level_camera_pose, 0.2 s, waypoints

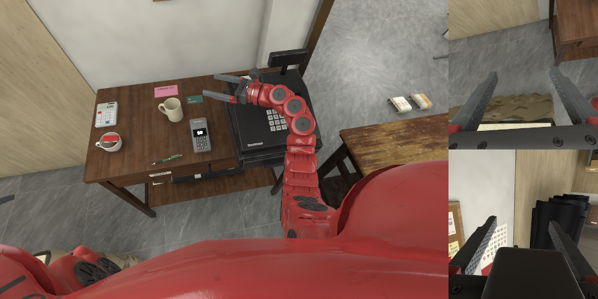R -41 504 544, -92 11 38, -38 -4 -92, 80. L -682 593 168, -24 84 49, 97 18 17, 80. Camera 833, 0 87 49, 100 0 0
R490626386408511538462496408080 L330648292476584549597518517080

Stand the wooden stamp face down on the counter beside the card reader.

R490626386408511537462496408080 L338654306472575560596526512080
